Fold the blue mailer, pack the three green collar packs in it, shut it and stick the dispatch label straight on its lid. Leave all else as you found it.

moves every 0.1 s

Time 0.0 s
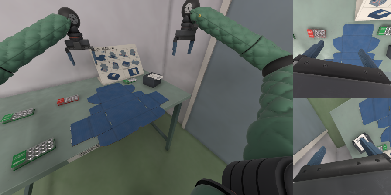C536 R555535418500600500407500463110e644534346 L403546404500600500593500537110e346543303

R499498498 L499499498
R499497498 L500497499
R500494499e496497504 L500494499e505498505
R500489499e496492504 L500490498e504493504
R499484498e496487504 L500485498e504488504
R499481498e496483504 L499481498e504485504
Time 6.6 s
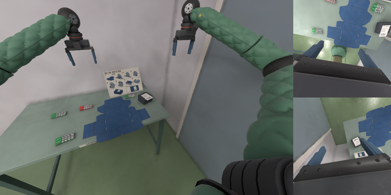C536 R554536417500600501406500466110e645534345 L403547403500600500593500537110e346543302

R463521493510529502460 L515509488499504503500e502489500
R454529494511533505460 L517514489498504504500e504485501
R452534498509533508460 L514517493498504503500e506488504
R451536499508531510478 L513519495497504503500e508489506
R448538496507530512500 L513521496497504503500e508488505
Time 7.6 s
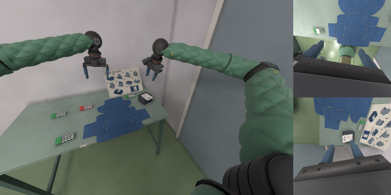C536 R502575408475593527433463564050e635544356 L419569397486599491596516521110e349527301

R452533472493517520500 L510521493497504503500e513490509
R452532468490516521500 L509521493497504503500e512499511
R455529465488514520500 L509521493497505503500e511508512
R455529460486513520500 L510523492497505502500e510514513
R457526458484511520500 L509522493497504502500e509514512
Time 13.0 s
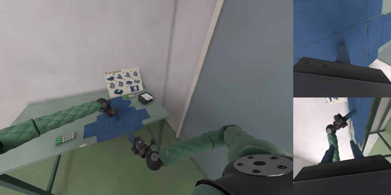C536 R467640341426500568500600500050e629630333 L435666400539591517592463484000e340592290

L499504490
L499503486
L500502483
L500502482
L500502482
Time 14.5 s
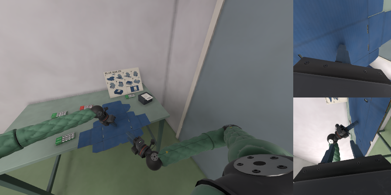C536 R467640341426500568500600500050e629630333 L435666380539590517592463484000e331592278

L500501498
hold
R501510499500500500486 L500495498
R502529501 L500483498
R503542502e501508492 L493471503501501497540
R504547502e500508493 L481463511502503491540
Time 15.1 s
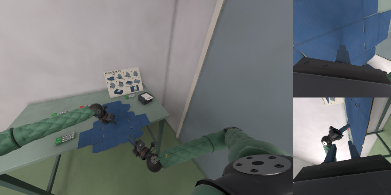C536 R468651342426500568500600500036e630632330 L434660380541590517591462484001e329590277

R499542505500499500500e495509496 L473463516502505487540
R488534512e486512501 L471463518502506486540
R481522516e480512506 L472463518502506486540
R479510518e479509509 L471461518502505486540
R484501513500500500464e484505509 L471462517502505486524
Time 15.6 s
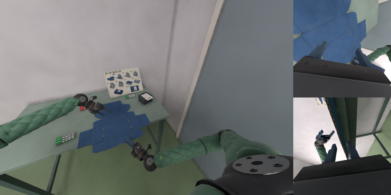C536 R462667349426500567500600500036e624638330 L419640391564576514576441473102e326590270

R493497505 L472464517502506487500
R499498499 L472467518503506486500
R500499497500501500500 L474475520503506485500
R499502497503501501500 L473484523502506485500
R499506499510501504500 L473490526502506484500e522515526
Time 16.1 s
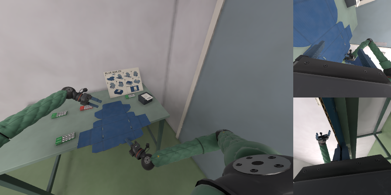C536 R460668350426499568499600502003e621640331 L403625402583555508554424463105e329595274

R500509501514500506500 L473494526503506484500e525514530
R500511501516500506500 L473495526503506484500e530513535
R499511501516500506500 L473494525502506484500
R499510501515500506500 L472493525502506484500
R499510502515500506500 L479495519502505488500
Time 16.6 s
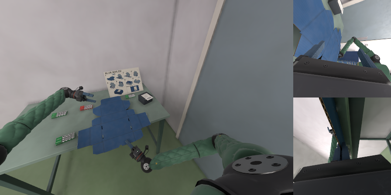C536 R460673350428471563488595529003e617646328 L387622416596527500524414455105e344600290

R499510503515500506500 L492497508
R499510504515500506500 L500498500
R498509504515501506500
R498506503512500505500e480507506 L511501498500500500500
R498502501e488502506 L531506499
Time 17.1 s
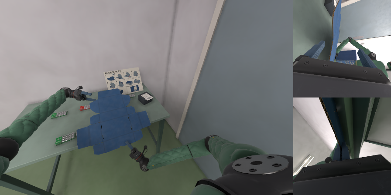C536 R459679353433448552478582554003e608650329 L387622419597522498519413454105e348601294

R500500500 L542508499
L538506498e510509506
L525504498e509504507
L511501498
hold
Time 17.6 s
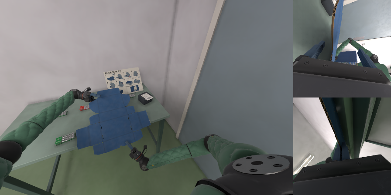C536 R458679353432447552478581554003e607650329 L402625418597522497519413454105e349605292

hold
L500498499500500500460
L500498499500500500460
L500498499500500500460
L500498499500500500460
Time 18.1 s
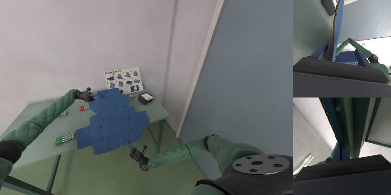C536 R458679353433447552478581554003e607650329 L402625418597522497519413454073e349605292

L500498498500500500460
L500499498501500500460
L500499499501500500462
L501498499
hold
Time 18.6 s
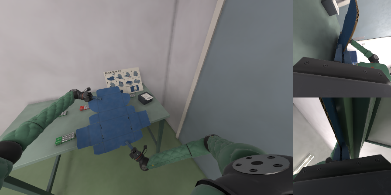C536 R459679353433447552478581554003e607650329 L402626418597522498519414453003e349605292

hold
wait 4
R501499499 L501498499
hold
hold
hold
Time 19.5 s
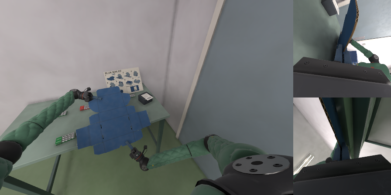C536 R459679353433447552478581554003e608650329 L402626418597523498519414453002e349605292

R501493497493500497500 L498507504498500499500
R502488494486500494500 L496516509497500499500
R504487494483500493500 L498519509498500499500
R503486494482500493500 L498518507
R502486496483500493500e513490501 L498517505
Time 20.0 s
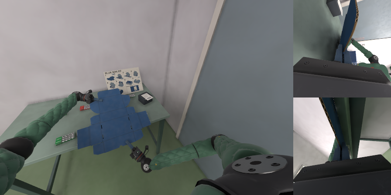C536 R460674350428472563488595529003e616646327 L400635423598521497518412456002e355606298

R501485496483501493500e510490503 L499517503
R500485498483501493500e508490505 L499515500501500501500
R500485499484501494500e506490506 L501511498503500502500
R499487500486501494500 L503503492507500503500
R498489501489501495500 L506493487511500504500
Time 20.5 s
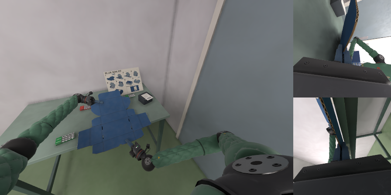C536 R460668348426501567501600500003e622640328 L400640423597525499521416449002e357608298

R497491501491501497500 L507485482514500506500e480500481
R497493502493501497500 L510479479516500507500e476497477
R497494503494501497500 L510476477516500507500
R498495503494501497500 L511478476516501506500
R498495503494501497500 L512479475517501507500
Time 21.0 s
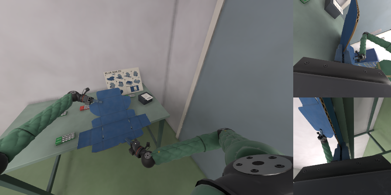C536 R460665349427515566506599485003e623637332 L405630413593536509531440426002e342608283

R498496502494501497500 L512481473517501507500
R498496502495500497500 L512482472516501506500e483499475
R499496502495500497500 L512484471516500507500
R499496502494500497500 L513486471516500507500
R499496502493501497500 L513489470517501507500
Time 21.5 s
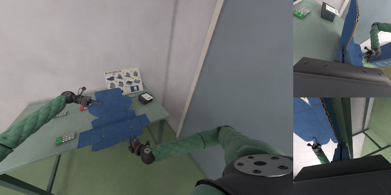C536 R460664350427525564510596474003e623634335 L411622399587543523537472411002e330607266

R498496502493501497500 L513492470517501507500
R499496503493500496500 L513494470516500507500e489501476
R499497503493500496500 L514496469516500507500e488499474
R499497502493500496500 L514498469516500507500
R498496502493500497500 L514501469516500507500
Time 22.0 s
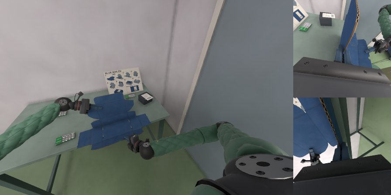C536 R460662351429537560515591462003e622630339 L417619383581544538538508408002e322608249

R499496502492500497500e493488514 L514503469516500508500
R499497503493500497500 L514506471516500507500
R499498503493500496500 L514508471516500507500
R498497502493500497500 L513510472516500508500
R498497502494500497500 L513513473516500508500e497504476
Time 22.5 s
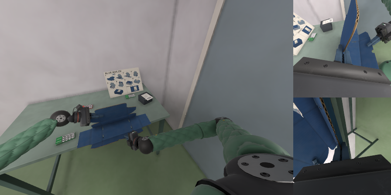C536 R460660352432548555520585451003e620625345 L423623368576540552534543417002e319610232

R498497502494500497500 L512515474515499507500e498504477
R499497502494500497500 L512516475515499507500e499506478
R499497502495500497500 L512519476516499508500
R498498502495500497500 L512521477517499508500
R498498502495500498500 L511522478516499508500
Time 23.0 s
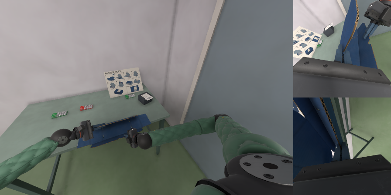C536 R459659352434556550523579443003e619621348 L429633354570531564526572436002e318613217

R498498502496500498500 L511521480515499507500
L508513488508500504500
R498499502499500499500 L504504497500500500500
R498497505494500497500 L500492508491500496500
R497495506488501495500 L496482517484501494500
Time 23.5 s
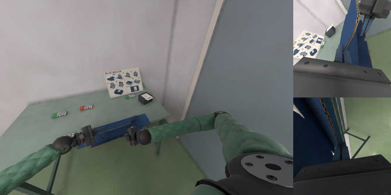C536 R459658354436563544527572436003e618618352 L429635353569529566526575439002e318615213

R496494507485501493500 L494477523481501492500
R496495506484500492500 L493477524481500492500
R497495506484500492500e486477520 L492478524482500492500
R497494506484500492500 L492479525482500492500
R497495506484500493500 L492481526482500492500
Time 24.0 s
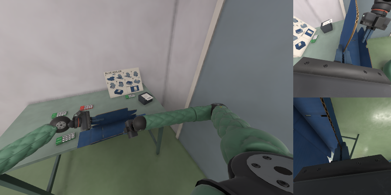C536 R458656356444580523533546418003e613608359 L424625365574541553533546418002e318610227

R497496506484500492500 L491482527482499491500
R497497507484500492500 L490485528482499491500
R497497508483500492500 L489488529482500491500
R497497508483500492500 L490490529482500492500e510499537
R497497508483500492500 L490492530482499492500e511498538
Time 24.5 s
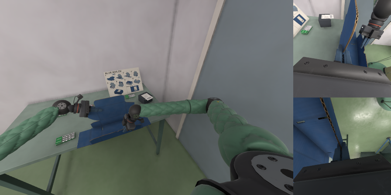C536 R456655360455589496537515408003e607601365 L418619381581546538537511408002e321607243

R497498508484500492500 L489495530482499492500e513500538
R497498507485500492500 L489497527483499492500e514501535
R498498505490499495500 L494497517490499495500e510501524
hold
hold
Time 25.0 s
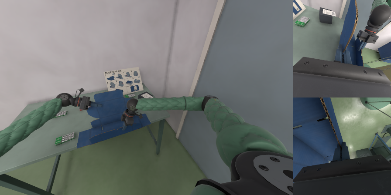C536 R455654361462590479538495408003e603599367 L414618389584546529538490408002e325606254

hold
hold
L501501501
L501504501
L501505500
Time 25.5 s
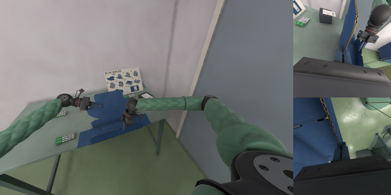C536 R455654362462590480538495408003e602599368 L414619390584545529537490408002e325606255

L501506499
hold
L502505499
hold
hold
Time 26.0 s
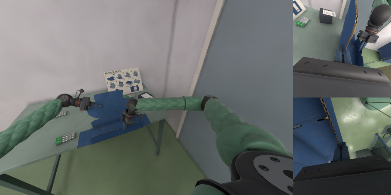C536 R455654362462590480538495408003e602600369 L414619390584545530538490408002e325607255

hold
hold
R499499499500500500531
hold
hold
R500499500
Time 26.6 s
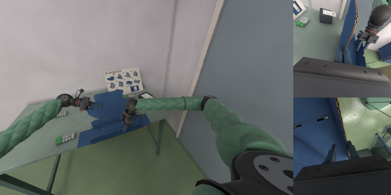C536 R455654362463590479538495407034e601600369 L414619390584545530538490408002e325607256

hold
hold
R498500505
R495502513
R492505519e487500505 L501505499
R491508521
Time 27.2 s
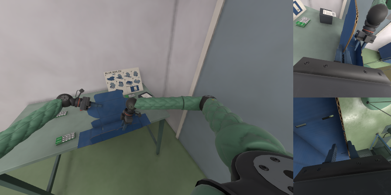C536 R453655367463590479538494408034e599599370 L414619391584545530538491408002e325607255

R492509521
R492511520501500500500
R494510516
hold
R499503503
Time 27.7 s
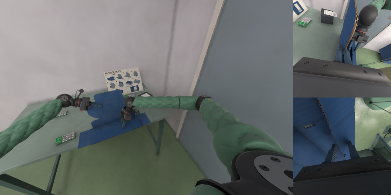C536 R450659375463590478538494408035e595601371 L413619391583545532540491409002e325607255

hold
R501499498
R504492491503500501500
R506487485
R508485480503500501500
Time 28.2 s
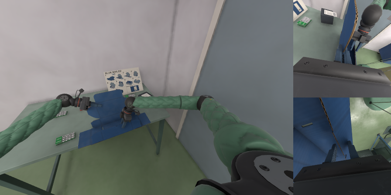C536 R451657372463591480538495408034e597600370 L414619391584545531539490409002e325607255

R509488479503501502500
R510492478503500502500
R508496482502500501500
R504498491
hold
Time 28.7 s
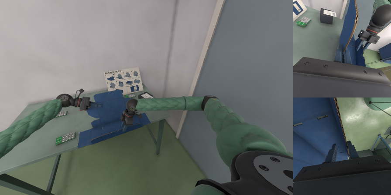C536 R454653363461591484538500407034e602599369 L414619390584545531539491408002e325607255

L502505499
hold
R501499499
hold
R502500499
hold
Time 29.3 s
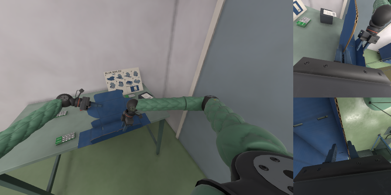C536 R455654363461591484538500407034e602599368 L414619390584545531539491408002e325607255

R501499499
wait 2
R510482501e506489501 L502505499
R521467502500500500540e518480499 L501505500501501500500
R532471494500500501540
R538488483499499502540
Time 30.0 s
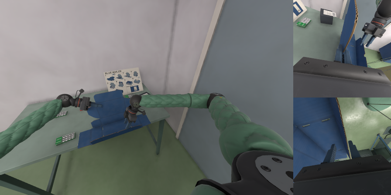C536 R463645362461590484538500407051e611593366 L414620391584545531538492408002e325607255

R543497479499499502525 L502504498500500500500
R544501480499499502500
R544507488499500502500
R542514497
R534523503499499501500
